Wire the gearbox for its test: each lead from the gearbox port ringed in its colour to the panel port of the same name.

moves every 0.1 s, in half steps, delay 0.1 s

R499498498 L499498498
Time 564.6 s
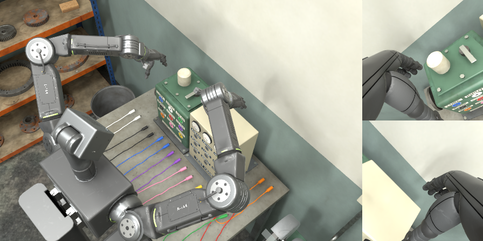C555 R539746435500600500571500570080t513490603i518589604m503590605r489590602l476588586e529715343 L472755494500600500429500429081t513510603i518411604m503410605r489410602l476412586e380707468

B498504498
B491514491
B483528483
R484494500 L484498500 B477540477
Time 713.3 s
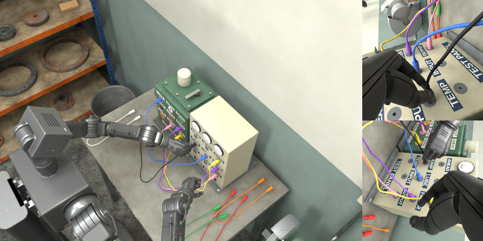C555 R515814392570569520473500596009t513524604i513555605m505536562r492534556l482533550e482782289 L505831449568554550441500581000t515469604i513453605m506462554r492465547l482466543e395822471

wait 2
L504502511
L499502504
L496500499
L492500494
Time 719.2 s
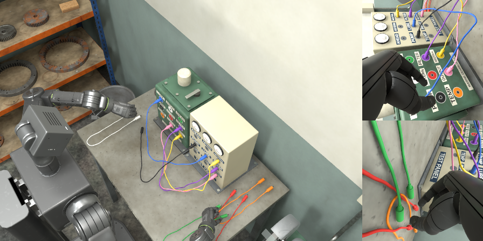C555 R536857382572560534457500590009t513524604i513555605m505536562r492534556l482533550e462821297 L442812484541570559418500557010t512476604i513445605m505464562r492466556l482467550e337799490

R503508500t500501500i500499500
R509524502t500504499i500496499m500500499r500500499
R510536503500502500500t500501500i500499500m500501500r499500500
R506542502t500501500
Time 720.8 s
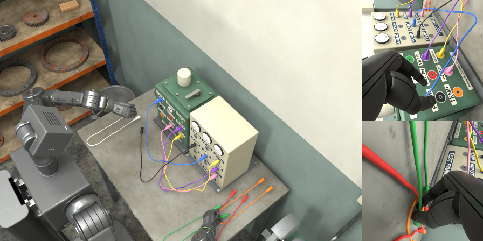C555 R538866383573560533458500591000t513531605i514548607m505537562r492534555l482533550e461825301 L442812484541569559418500557010t512476604i513445605m505464562r492466556l482467550e337799490

Rt500509498i501490497m500500497r500500498l500500498
Rr500500497
Rt501509497m500500497l501500498
Rt501509497i501490497m500500497r500500498l501500498
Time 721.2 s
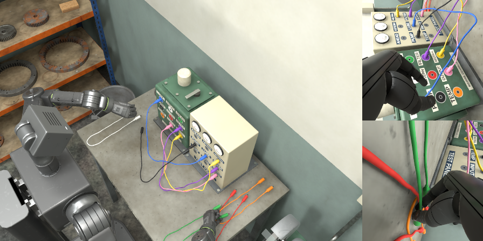C555 R538866383573560533458500591000t512532605i513547606m505537560r492534553l482533548e461825301 L442812484541569559418500557010t512476604i513445605m505464562r492466556l482467550e337799490

R497490498t501509497i502490497r500500498
R496476499
R488456496m500500498r500501498l500501498
R476440489
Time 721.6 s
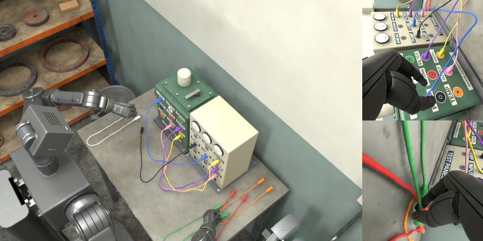C555 R538864383573560533458500591000t512532605i514546606m505537557r492534551l482533546e462824300 L442812484541570559418500557010t512476604i513445605m505464562r492466556l482467550e337799490

R465436486
R464440485t501510497
R470456489i501489496r500501499
R482474494t501511497i501488496m500501499l500500499
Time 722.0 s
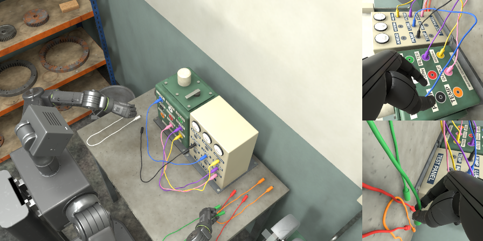C555 R533854380573560533458500591000t512532605i514546606m505537555r492535550l482534545e461819294 L442811484541569559418500557010t512476604i513445605m505464562r492466556l482467550e337799490

Rr499501498l500501499
Rt502512496m500501499
Ri502488496m500500499
hold
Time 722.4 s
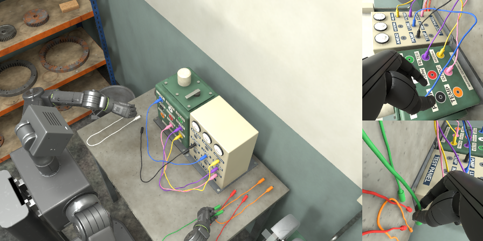C555 R531852380573560533458500591000t511532605i514546606m505538554r491536548l482535544e460818292 L442812484541570559418500557010t512476604i513445605m505464562r492466556l482467550e337799490

R500502500
R510514503
R521530509
R531546512
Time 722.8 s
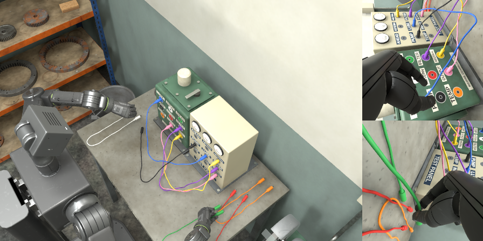C555 R532853380573560533458500591000t511532605i514545606m505538554r491536548l482535544e460818292 L442811484541569559418500557010t512476604i513445605m505464562r492466556l482467550e337799490

R533556513
R524556511
R514548505
R503532502
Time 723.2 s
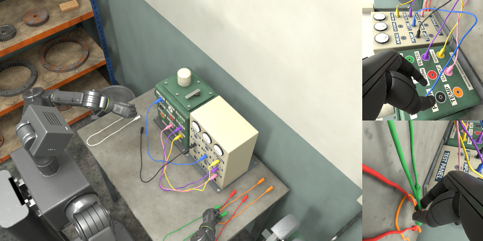C555 R537862383572560534458500591000t511532605i514545606m505538554r491536548l482535544e462822298 L442812484541570559418500557010t512476604i513445605m505464562r492466556l482467550e337799490

hold
hold
hold
hold
Rl500500499
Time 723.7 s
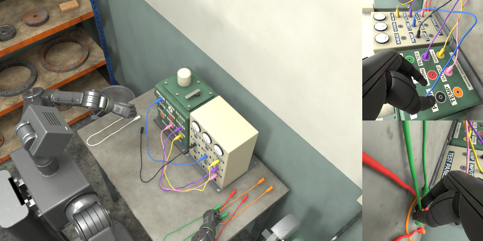C555 R538865383573560533458500591000t511532605i514545606m505538554r491536548l482535544e462824300 L442812484541570559418500557010t512476604i513445605m505464562r492466556l482467550e337799490

Rt502508498i501493498m500500502r500500501l500499501
Rt502499499i500502499m500500505r500499504l501499503
Rt501493499i499508499m500500505r500498506l501498505
Rt501493499i499510499m500500505r500499505l500499503
Rt500494500i499509498m500499504r500499504
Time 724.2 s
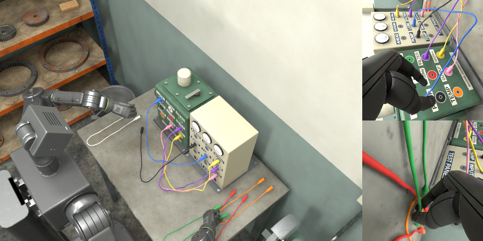C555 R538865383573560533458500591001t512529605i513547606m505537558r491534552l482534547e462824300 L442812484541569559418500557010t512476604i513445605m505464562r492466556l482467550e337799490

Rt500497500i499505499m500500502r500500502l500500501
Ri500501500m500500501
Rm500500501l501500501
Rl501500501
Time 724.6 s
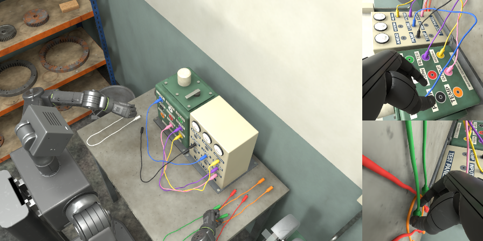C555 R538865383573560533458500591009t512524604i513555605m505537562r491534555l482533549e462824300 L442812484541570559418500557010t512476604i513445605m505464562r492466556l482467550e337799490

hold
Rl500500501
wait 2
R498484499
R498468499
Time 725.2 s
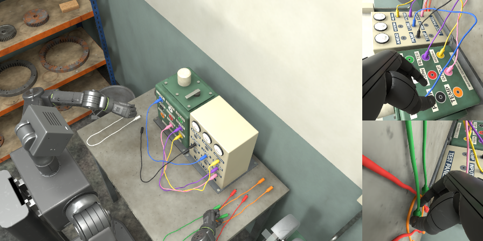C555 R538865383573560533458500591009t512524604i513555605m505537562r491534555l482533550e462824300 L442812484541569559418500557010t512476604i513445605m505464562r492466556l482467550e337799490

R495456496
R491454495
R491464495
hold
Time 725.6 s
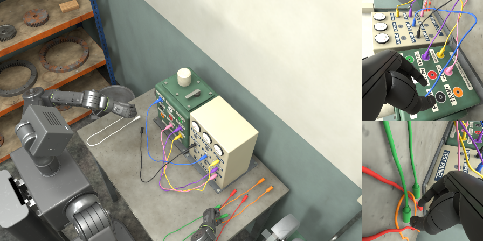C555 R537860382573560533458500591009t512524604i513555605m505537562r491534555l482533550e463821298 L442812484541569559418500557010t512476604i513445605m505464562r492466556l482467550e337799490

hold
hold
hold
R503514502498496506500t500502500i500499500
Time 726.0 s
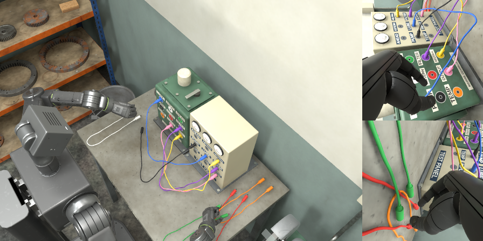C555 R537857382573560533458500591009t512524604i513555605m505537562r491534555l482533550e463820297 L442812484541570559418500557010t512476604i513445605m505464562r492466556l482467550e337799490

R509528505496494512500
R511538506496494512500t501507499i501494499m500500498r500500498l500500499
R508540503t501500500i500499500m499500500r501500500l501500500
R503530502499498504500t500504499i500497499m500500499
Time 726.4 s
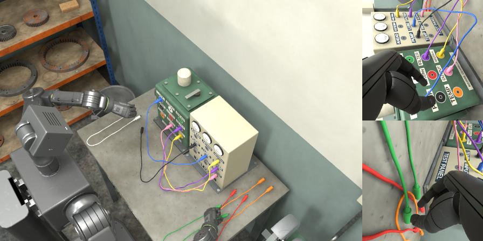C555 R538862383568564534456500590003t513528604i513551605m505537561r491534555l482533549e465821299 L442812484541570559418500557010t512476604i513445605m505464562r492466556l482467550e337799490

R500518500t499499501i499501501m500500501r500500501l500500501
Rt500502500i500499500
Rt501506498i501494498m500500498r499500498l500500498
Rt500499500i500501500m500500501r499500500l501500500
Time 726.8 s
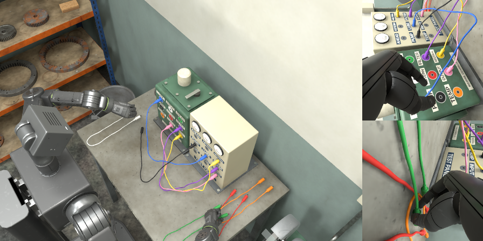C555 R538865383567565535455499589002t513528604i513551605m505537562r492534555l482533550e465823301 L442811484541569559418500557010t512476604i513445605m505464562r492466556l482467550e337799490

Rt500501501i500501501m500500501r500500501
Rt500500501i500501500m500500501r500500501l500500501
Rt501507498i501494498m500500498r500500498l500500498
Rt501508497i501492498m500500497
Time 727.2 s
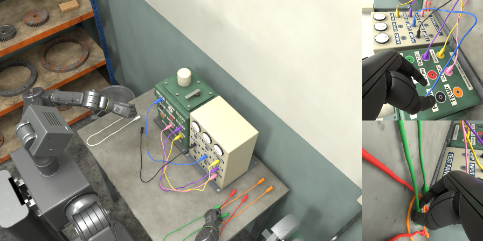C555 R538865383567565534455499589001t513530604i514550605m505537562r491534555l482533550e465823301 L442812484541570559418500557010t512476604i513445605m505464562r492466556l482467550e337799490

Rt499500500i499503501m500500501r500500501l500500501
Rt500503500i500499500m500500501r500500501l500500501
Rt500506498i500496498m500500498r500501498l500501498
Ri501495498r500500497l501500498
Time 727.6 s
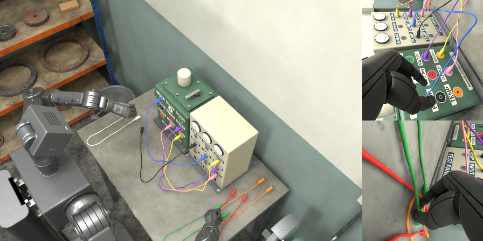C555 R538865383567565534455499589000t513532604i513550605m505537561r491534555l482533550e465823301 L442812484541569559418500557010t512476604i513445605m505464562r492466556l482467550e337799490

R498496499t501507498i501494498l501500498
R497484498i501495499m500500497r500500498l501500498
R492466497r500500498
R482448491m500500497r500500498l500500498
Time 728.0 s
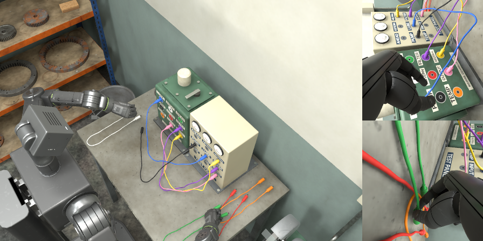C555 R538864383567565534455499589000t513534604i514550605m505537557r492534551l482533546e465822301 L442812484541570559418500557010t512476604i513445605m505464562r492466556l482467550e337799490

R471436488t500506498i501494498r500500498l500500498
R465436486
R465446486m500501498r500501498l500501499
R475466490
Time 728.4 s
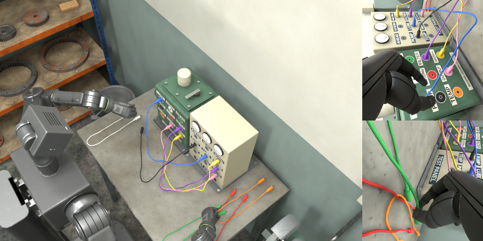C555 R534855381567565534455499589000t513534604i514550605m505537555r492534549l482533544e465818295 L442811484541569559418500557010t512476604i513445605m505464562r492466556l482467550e337799490

R486482495
hold
hold
hold
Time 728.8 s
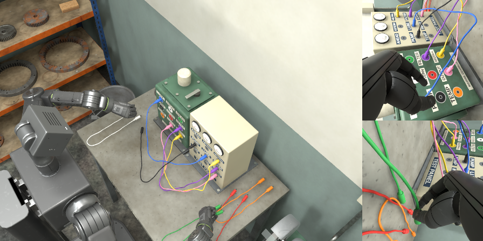C555 R532852380567565534455499589000t513534604i514549605m505538554r492535548l482534544e464815292 L442812484541570559418500557010t512476604i513445605m505464562r492466556l482467550e337799490

hold
R494476495
R487452490500498500500
R478418486500496500500
R471394485500494500500e503452464
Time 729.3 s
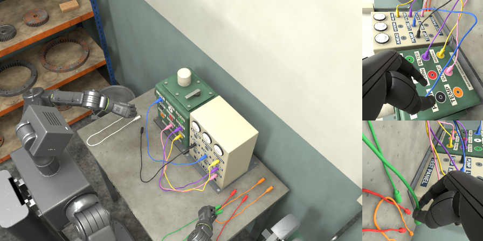C555 R531847380567565535455499589000t513534604i514549605m505538554r492535548l482534544e464813291 L442812484541570559418500557010t512476604i513445605m505464562r492466556l482467550e337799490

R458380495501492498500
R446382514501492498500
R432398541500492497500
R423420567501492498500
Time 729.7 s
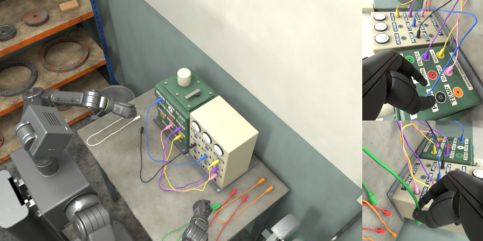C555 R524829380566565537451499587000t513534604i514549605m505538554r492535548l482534544e464806285 L442811484541569559418500557010t512476604i513445605m505464562r492466556l482467550e337799490

R417444587501492498500
R415462599501492498500e549520551
R414472603501492498500e546546574
R414476608501492498500e542568596
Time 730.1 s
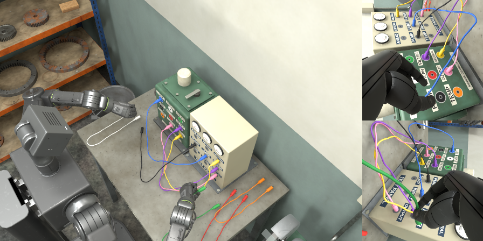C555 R511820394565565540448500585000t513534604i514549605m505538554r492535548l482534544e471804288 L442812484541569559418500557010t512476604i513445605m505464562r492466556l482467550e337799490

R414476608503492500500t502506498r500501499l500501499e537576612
R412476609503492500500e532576629
R412474609501490498500e526572639
R412474609501492498500
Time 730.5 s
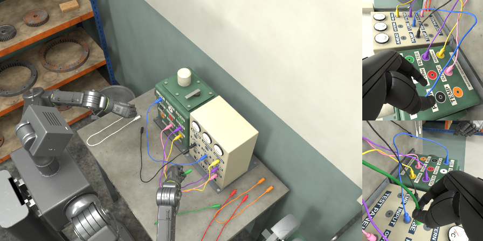C555 R498816411564564542445500583000t513534604i514549605m505538554r492535547l482535543e477815305 L442812484541570559418500557010t512476604i513445605m505464562r492466556l482467550e337799490

R411474608501492498500e521540646
R415476609503492500500e534508635
R432478610501490498500e542484624
R459482608501490498500e548464608
